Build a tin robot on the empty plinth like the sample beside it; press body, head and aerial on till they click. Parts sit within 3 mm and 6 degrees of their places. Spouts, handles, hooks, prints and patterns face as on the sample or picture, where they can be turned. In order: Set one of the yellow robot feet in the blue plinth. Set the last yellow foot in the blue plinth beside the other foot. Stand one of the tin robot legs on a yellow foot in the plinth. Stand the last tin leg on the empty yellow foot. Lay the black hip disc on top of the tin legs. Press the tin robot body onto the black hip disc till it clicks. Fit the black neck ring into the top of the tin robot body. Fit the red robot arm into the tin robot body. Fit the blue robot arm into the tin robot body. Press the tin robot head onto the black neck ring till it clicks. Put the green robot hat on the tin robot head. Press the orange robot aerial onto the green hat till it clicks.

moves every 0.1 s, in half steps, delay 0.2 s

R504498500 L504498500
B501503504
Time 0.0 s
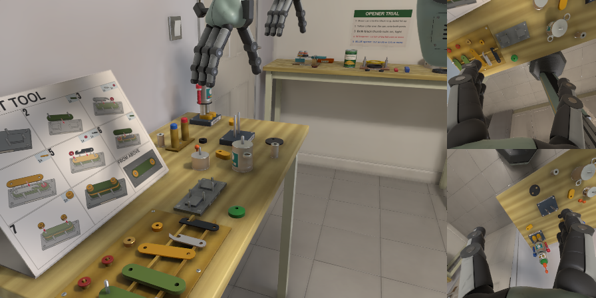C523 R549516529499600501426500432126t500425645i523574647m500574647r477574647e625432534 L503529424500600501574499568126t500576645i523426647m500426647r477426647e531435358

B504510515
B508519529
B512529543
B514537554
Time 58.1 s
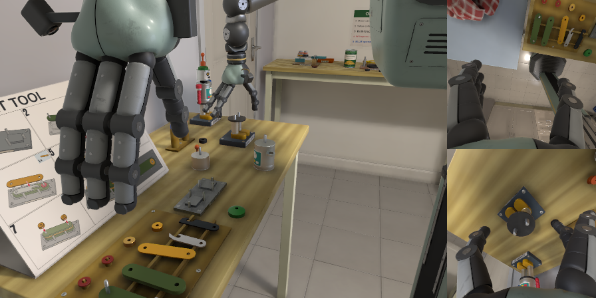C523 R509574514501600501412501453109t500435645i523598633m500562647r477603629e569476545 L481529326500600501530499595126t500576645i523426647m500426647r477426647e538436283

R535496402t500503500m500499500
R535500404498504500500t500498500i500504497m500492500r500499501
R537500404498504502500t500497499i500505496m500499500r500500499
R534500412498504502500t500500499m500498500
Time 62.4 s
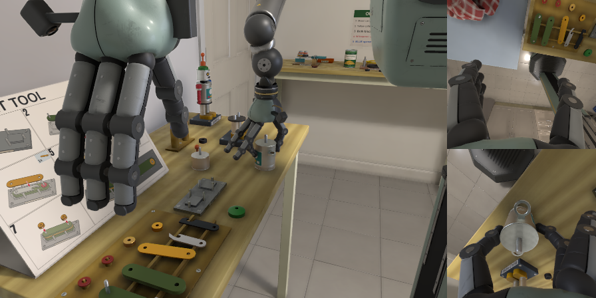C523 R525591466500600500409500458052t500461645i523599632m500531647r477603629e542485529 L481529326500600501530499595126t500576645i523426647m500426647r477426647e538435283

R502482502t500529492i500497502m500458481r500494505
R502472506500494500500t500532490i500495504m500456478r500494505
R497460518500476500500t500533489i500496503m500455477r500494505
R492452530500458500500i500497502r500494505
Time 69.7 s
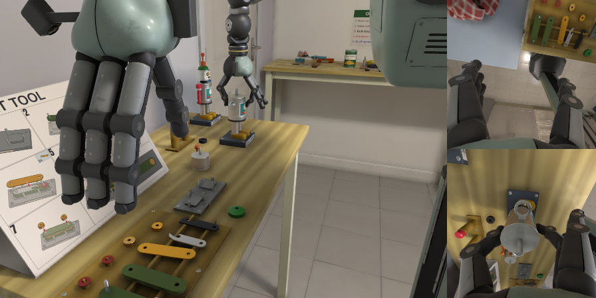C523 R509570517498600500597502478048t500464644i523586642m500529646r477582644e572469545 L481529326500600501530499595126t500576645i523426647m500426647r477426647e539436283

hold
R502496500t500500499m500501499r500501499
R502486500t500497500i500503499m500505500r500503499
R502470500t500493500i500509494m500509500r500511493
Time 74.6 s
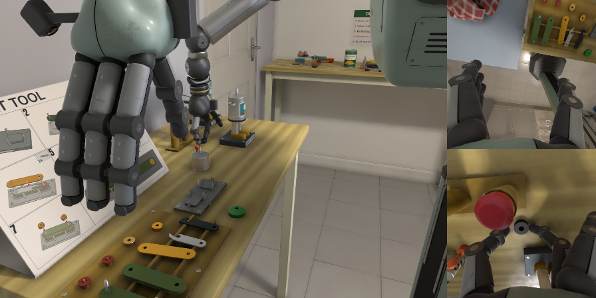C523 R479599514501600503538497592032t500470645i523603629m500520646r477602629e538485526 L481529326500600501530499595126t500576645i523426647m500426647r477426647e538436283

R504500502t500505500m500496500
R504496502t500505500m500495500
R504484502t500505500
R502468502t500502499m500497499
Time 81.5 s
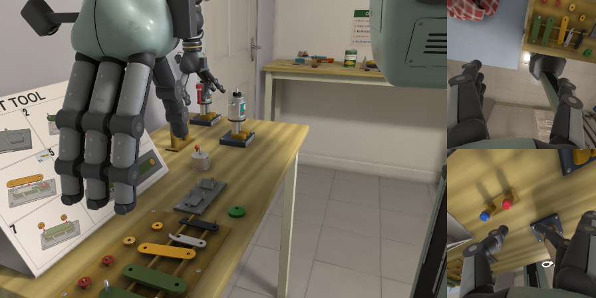C523 R475566517501600501572499570046t500467645i523599632m500531647r477601631e541468527 L481529326500600501530499595126t500576645i523426647m500426647r477426647e539436283

R484520501
R496512502
R502506502
R502500502
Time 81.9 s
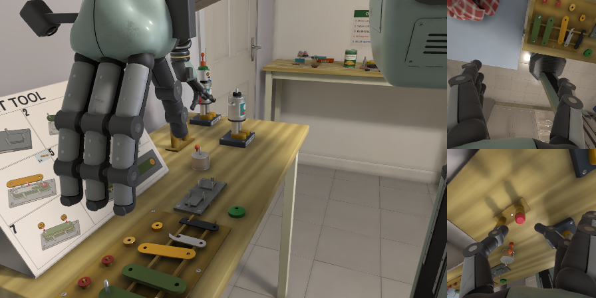C523 R465574517501600501579499561045t500467645i523600631m500531647r477601631e534474521 L481530326500600501530499595126t500576645i523426647m500426647r477426647e539436283

hold
hold
hold
R502512500t500504500i500502498m500496500r500502498
R502526500t500505500m500495500
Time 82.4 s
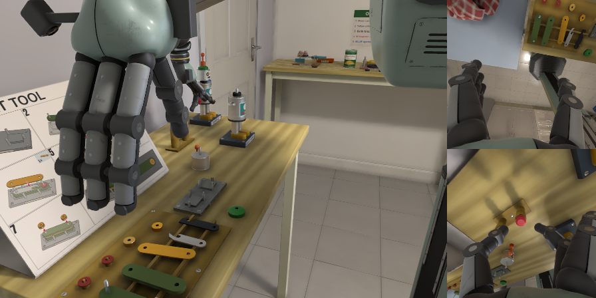C523 R465575517500600501579499561045t500467645i523600631m500531647r477601631e534474521 L481529326500600501530499595126t500576645i523426647m500426647r477426647e539436283

R502532500498500500500t500505500m500495500
R504530500t500505500m500495500
R504520500t500505500m500495500
R504512500t500505500m500495500
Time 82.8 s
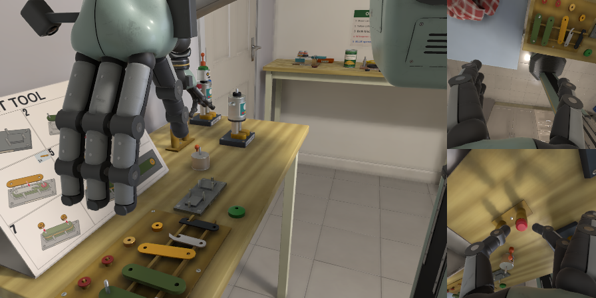C523 R464580517500600500579500561037t500472645i523600632m500526647r477600631e533477520 L481529326500600501530499595126t500576645i523426647m500426647r477426647e539436283

Rt500505500m500495500
Rt500505500m500495500
Rt500505500m500495500
Rt500505500m500495500
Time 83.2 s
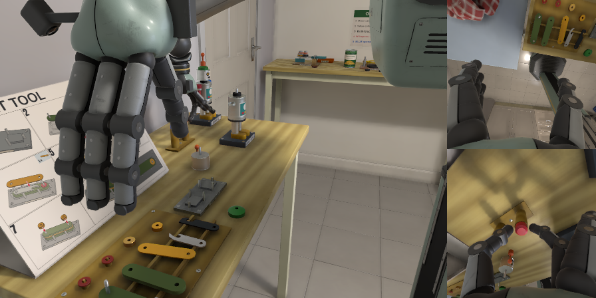C523 R464583517500600500579500561027t500476645i523600632m500521647r477600631e533479520 L481529326500600501530499595126t500576645i523426647m500426647r477426647e539436283

Rt500505500m500495500
Rt500501500m500497499
R502496500t500505498i500501499m500490496r500501499
R502492500t500509496i500498502m500484493r500497502
R502482500t500510496i500495504m500483493r500494505
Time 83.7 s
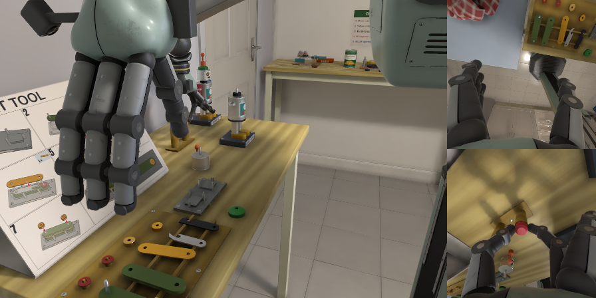C523 R464583517500600500579500561019t500481645i523600632m500517647r477600631e533479520 L481529326500600501530499595126t500576645i523426647m500426647r477426647e539436283

R504468500t500511496i500494505r500493505
R502444500i500494505r500495503
R506422500500504500500i500494504r500496502
R524414496500516500500r500494504
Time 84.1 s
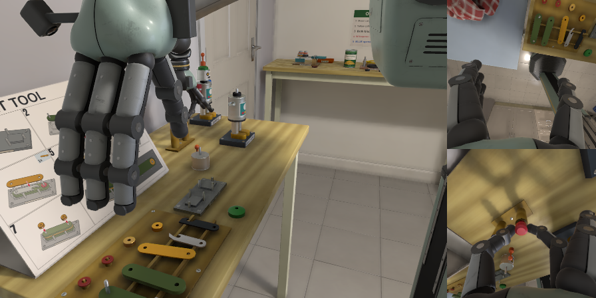C523 R464580517500600500579500561017t500481645i523596635m500516646r477594636e533477520 L481529326500600501530499595126t500576645i523426647m500426647r477426647e539436283

R545416489500532500500r500493504
R567432485500552500500e553460540
R583446482500568500500e561456540
R594456480500576500500r500496502e565462539
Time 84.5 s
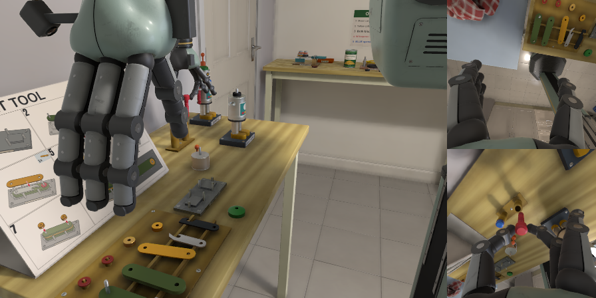C523 R468564516500600500584500554017t500482645i523586642m500516646r477588640e540467525 L481530326500600501530499595126t500576645i523426647m500426647r477426647e539436283

R592460478500574498500r500496502e562468532
R586466480500568498500e556474526
R575470481500562498500e551474520
R563480484500546498500r500497501e541476513
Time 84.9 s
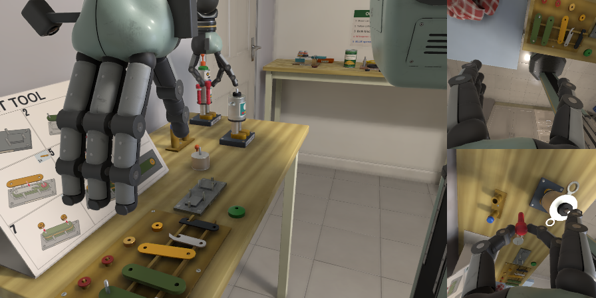C523 R488551511499600500600501499017t500482645i523585643m500516646r477582644e555459534 L481529326500600501530499595126t500576645i523426647m500426647r477426647e539436283

R551488487500530498500e531486510
R535498492498516498500e518498507
R520506497
R508504499
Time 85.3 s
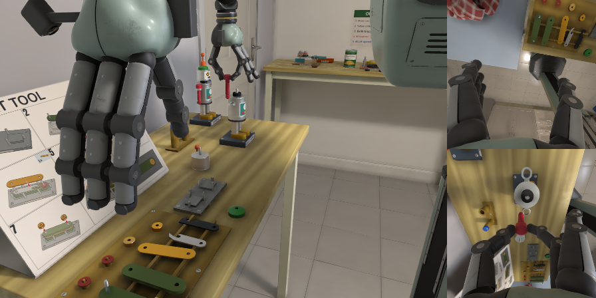C523 R502547507500600501593501464017t500482645i523585643m500516646r477578645e565454538 L481529326500600501530499595126t500576645i523426647m500426647r477426647e538436283

R504502498500500500500
hold
R502498500
hold
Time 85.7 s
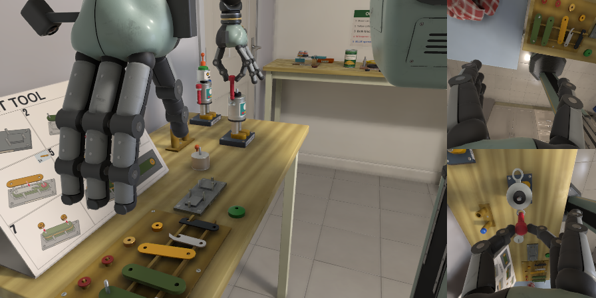C523 R504548507500600500592500461017t500482645i523585643m500516646r477577645e567455539 L481529326500600501530499595126t500576645i523426647m500426647r477426647e538436283

hold
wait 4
R504500500
R504502500500500502500
R504504502
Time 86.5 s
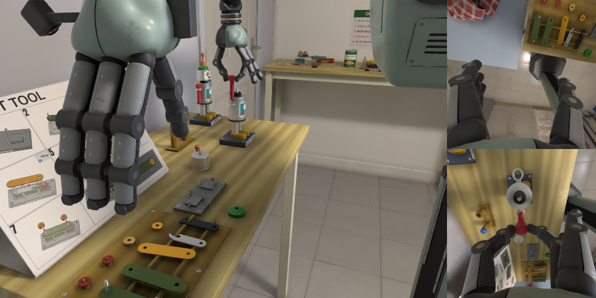C523 R504547507500600500592500461017t500482645i523585643m500516646r477577645e567455539 L481529326500600501530499595126t500576645i523426647m500426647r477426647e538436283

R504506502502500502500
R502508500
R502508500
R502508500
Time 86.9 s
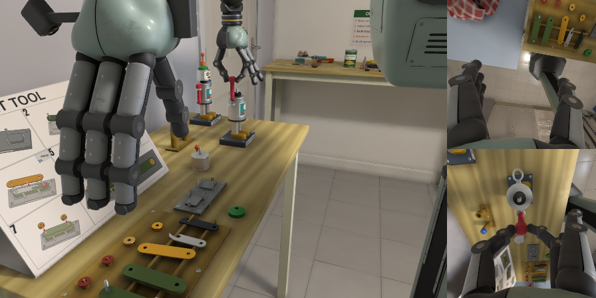C523 R504549507499600501592501461017t500482645i523585643m500516646r477577645e567455539 L481529326500600501530499595126t500576645i523426647m500426647r477426647e538436283

R502508500
R502506500
R502502500
hold
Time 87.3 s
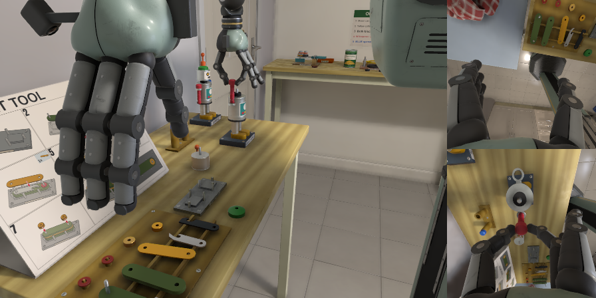C523 R504550507499600501592501461017t500482645i523585643m500516646r477577645e567456539 L481529326500600501530499595126t500576645i523426647m500426647r477426647e538436283

hold
R502510500
R502524500
R504532500
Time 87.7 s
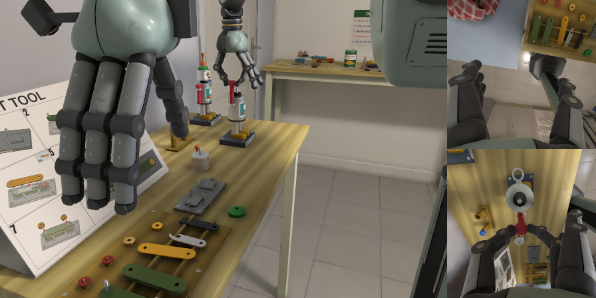C523 R504551507499600501592501461017t500482645i523585643m500516646r477577645e567457539 L481529326500600501530499595126t500576645i523426647m500426647r477426647e538436283

R502536500
R502534500500500502500
R504532500
R504526500
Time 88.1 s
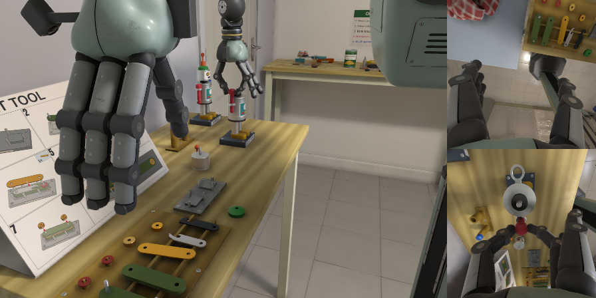C523 R504558507499600501592501461017t500482645i523585643m500516646r477577645e565460540 L481529326500600501530499595126t500576645i523426647m500426647r477426647e538436283

R502520500
R502514502
R502508500
hold
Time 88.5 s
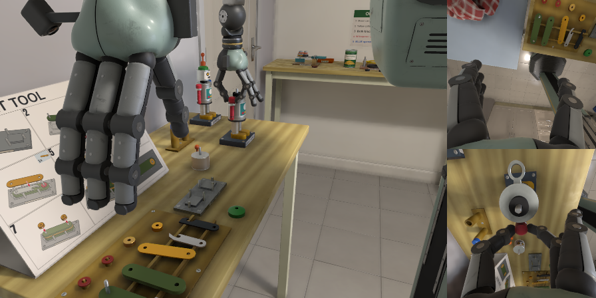C523 R504564507498600501592502461017t500482645i523585643m500516646r477577645e564463540 L481529326500600501530499595126t500576645i523426647m500426647r477426647e538436283

hold
Rt500508497i500503498m500488496
R504498500t500503499i500501499m500496499
Rt500499500i500501500m500501500
R502498500
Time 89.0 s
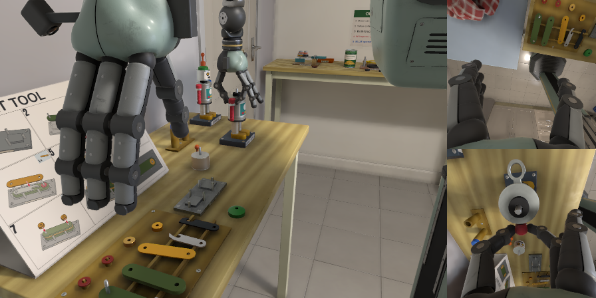C523 R504565507498600501592502461017t500482645i523585643m500516646r477577645e563463540 L481529326500600501530499595126t500576645i523426647m500426647r477426647e538436283

Rt500499500i500502499m500501500
R502496500t500499500
R502486500t500497500i500504498m500503500r500505498
R500474500t500492500i500508495m500508500r500511494
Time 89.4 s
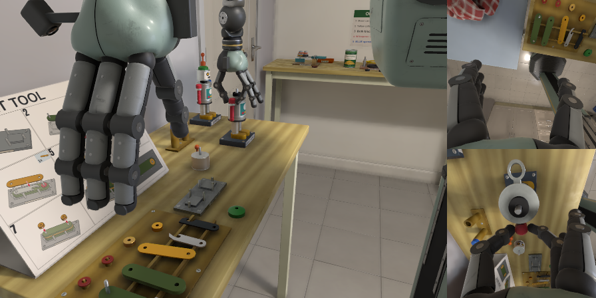C523 R504565507498600501592502461020t500480645i523584643m500518647r477577645e564463540 L481529326500600501530499595126t500576645i523426647m500426647r477426647e538436283

R486456499t500490500i500507496m500510500r500514492e493474489
R466448496t500490500i500511492m500510500r500514492e477468478
R435460489i500507495r500512492e450474464
R413482488500500498500i500508494r500511492
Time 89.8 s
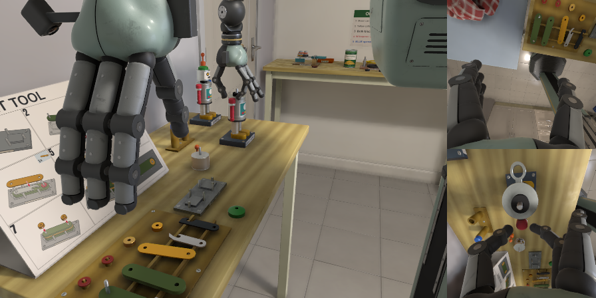C523 R503559507498600501592502461032t500474645i523589640m500524647r477586641e564460540 L481529326500600501530499595126t500576645i523426647m500426647r477426647e538435283

R403504487i500506495r500505495
R403524485i500505496r500504497
R413542488500500500500i500504496r500504496
R421550488
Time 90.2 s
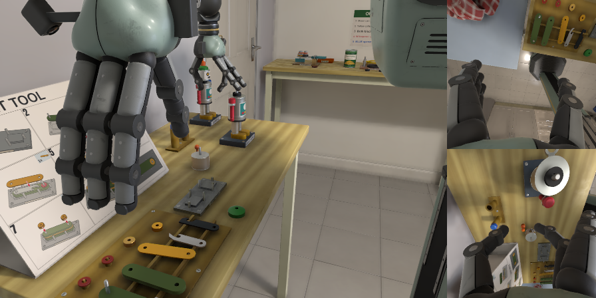C523 R485555504500600501592501462045t500468645i523598633m500530647r477599633e550457530 L481529326500600501530499595126t500576645i523426647m500426647r477426647e538436283

R432552491
R444550492
R458546495500500500500
R470538498
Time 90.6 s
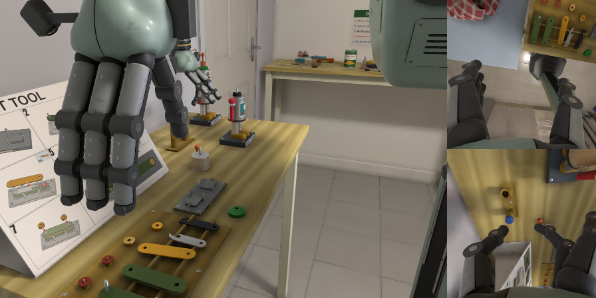C523 R466565502500600501592500462045t500468645i523602630m500530647r477602629e534465518 L481529326500600501530499595126t500576645i523426647m500426647r477426647e539436283

R484526499
R496516500500500502500
R502506502
hold
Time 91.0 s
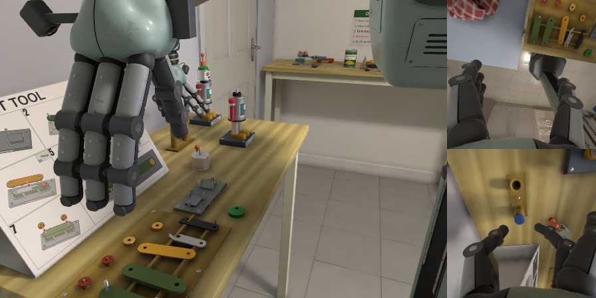C523 R459573501501600500592499462045t500468645i523602629m500530647r477602629e527472511 L481530326500600501530499595126t500576645i523426647m500426647r477426647e539436283

hold
hold
hold
hold
hold
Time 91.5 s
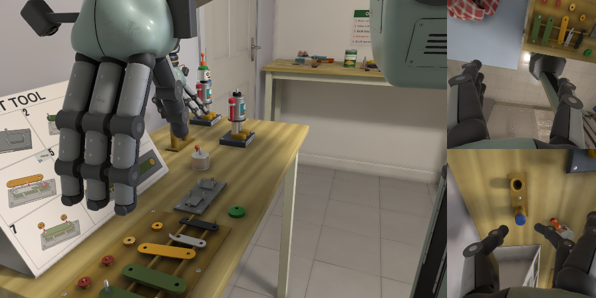C523 R458574501500600500592500462045t500468645i523602629m500530647r477602629e527473511 L481529326500600501530499595126t500576645i523426647m500426647r477426647e539436283

R504498504
hold
hold
hold
R502514502t500504500m500496500
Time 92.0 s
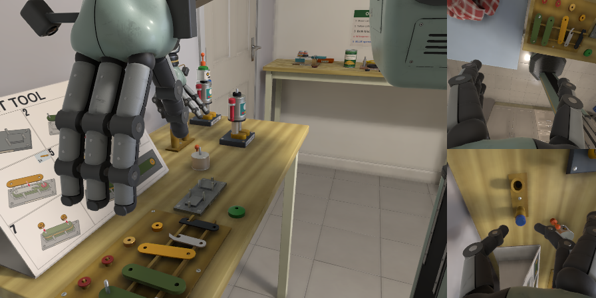C523 R458574501500600500592500462045t500468645i523602629m500530647r477602629e527473511 L481529326500600501530499595126t500576645i523426647m500426647r477426647e539436283

R502528502t500505500m500494500
R504532502t500505500e494532498
R502526502t500505500m500494500
R504520502t500505500m500494500
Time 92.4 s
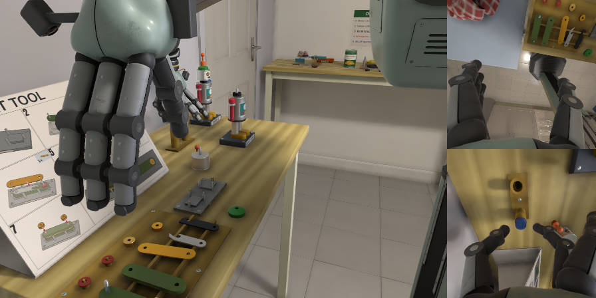C523 R458578501500600500592500462040t500470645i523602629m500528647r477602629e526475511 L481529326500600501530499595126t500576645i523426647m500426647r477426647e539436283

R504510500t500505500m500494500
R504504500t500505500m500494500
Rt500505500m500494500
Rt500505500m500494500
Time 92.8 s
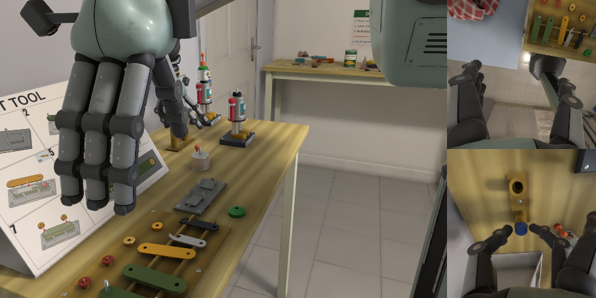C523 R458582501500600500592500462028t500475645i523602629m500521647r477602629e526479511 L481529326500600501530499595126t500576645i523426647m500426647r477426647e539436282

Rt500505500m500494500
Rt500501500m500498499
R502498500t500504498i500499502m500492496r500498502
R502496500t500508497i500495504m500486494r500495504
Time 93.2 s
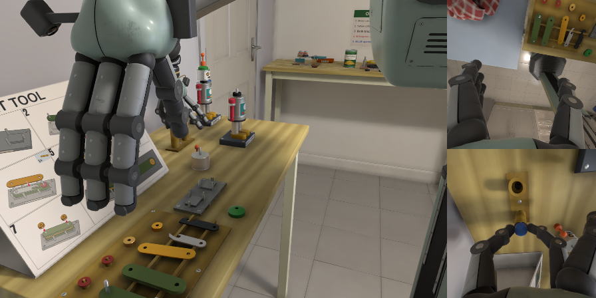C523 R458583501500600500592500462019t500480645i523602629m500516648r477602629e526479511 L481529326500600501530499595126t500576645i523426647m500426647r477426647e539436283

R502492500t500511496i500494505m500483493r500494505
R502482502i500491507r500494505
R504468502i500494505r500494505
R504446500i500497502r500493505
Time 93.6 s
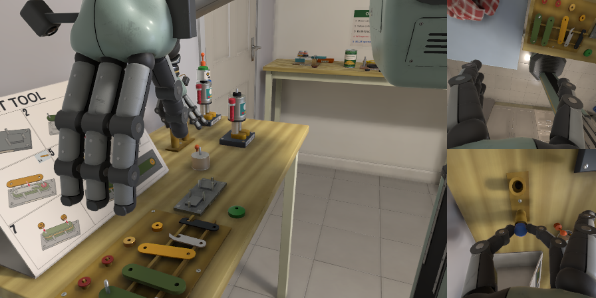C523 R458582501500600500592500462017t500480645i523595636m500515646r477598633e526479511 L481529326500600501530499595126t500576645i523426647m500426647r477426647e539436283

R506428502i500499501r500493505
R515414509r500493504
R531412514i500498501r500493504
R554420526r500493504e549440542
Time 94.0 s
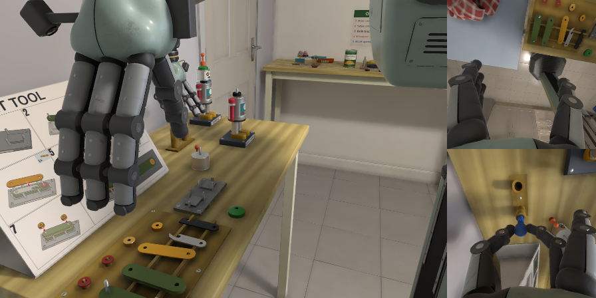C523 R459569502500600500592500462017t500480645i523590639m500515646r477591638e528472512 L481529326500600501530499595126t500576645i523426647m500426647r477426647e539436283

R572434533r500493504e563446550
R583442540i500497502r500493504e570458555
R585452540i500496502
R585460540
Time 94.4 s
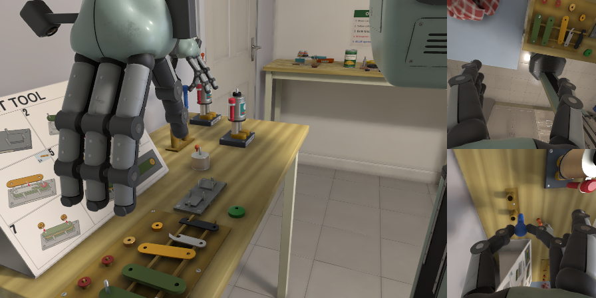C523 R469554506500600501592501462017t500480645i523588641m500515646r477584642e539460522 L481530326500600501530499595126t500576645i523426647m500426647r477426647e539436283

R589466542
R591478542i500497501r500499500
R593488545
R585498540i500496502r500499500
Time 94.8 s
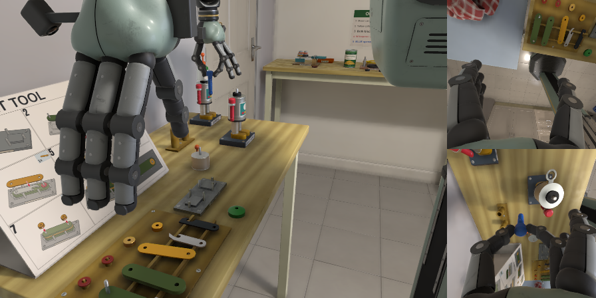C523 R490545516500600500592500462017t500480645i523583643m500515646r477579645e557455534 L481529326500600501530499595126t500576645i523426647m500426647r477426647e539436283

R574504533i500496502e566512529
R558508526500500500500e551512520
R543512519e539514515
R527512512
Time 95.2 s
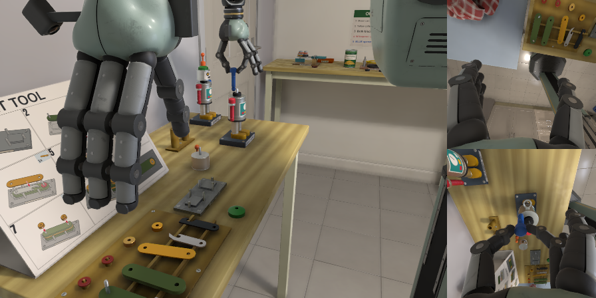C523 R508545524500600500592500462017t500480645i523579645m500515646r477577645e575457543 L481529326500600501530499595126t500576645i523426647m500426647r477426647e538436283

R514510505
R506506502
hold
hold
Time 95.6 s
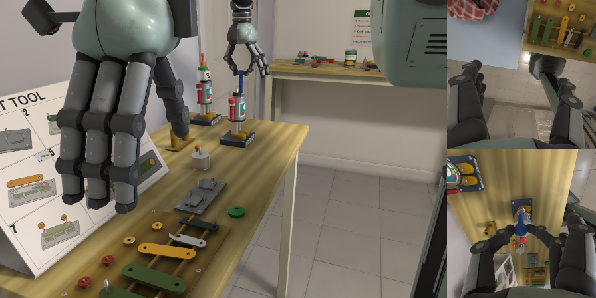C523 R512547527500600500592500462017t500480645i523578645m500515646r477577645e582460545 L481529326500600501530499595126t500576645i523426647m500426647r477426647e538436283

hold
hold
hold
hold
R502498498
hold
R502500498
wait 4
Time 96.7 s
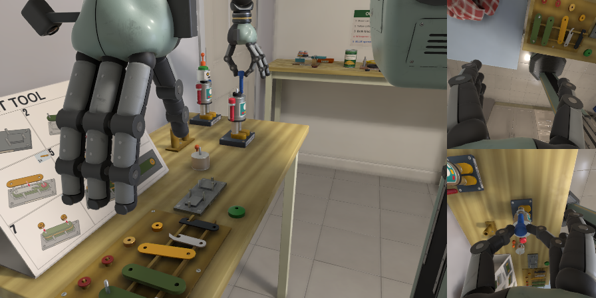C523 R512548527500600500592500461017t500480645i523578645m500515646r477577645e582460545 L481529326500600501530499595126t500576645i523426647m500426647r477426647e538436283

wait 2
R502502500
R504506500500500502500
R506508500
R506508500500500502500
R504508500500500502500
R502508500
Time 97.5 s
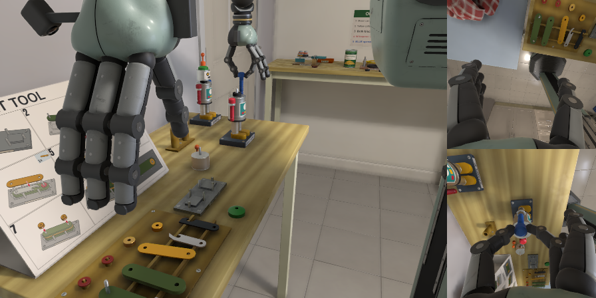C523 R513549527499600500592501461017t500480645i523578645m500515646r477577645e582461546 L481529326500600501530499595126t500576645i523426647m500426647r477426647e538436283

R502510500
R502508500
hold
hold
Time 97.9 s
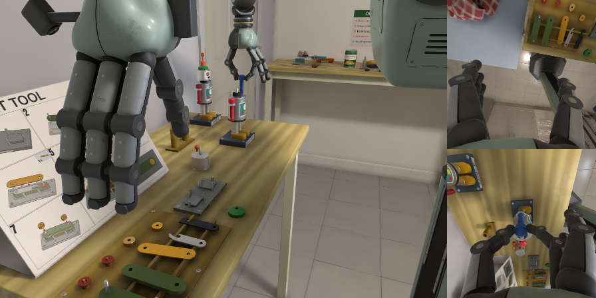C523 R513551527498600500592502461017t500480645i523578645m500515646r477577645e583462546 L481529326500600501530499595126t500576645i523426647m500426647r477426647e538436283

hold
R502510498
R502522498
R502532500
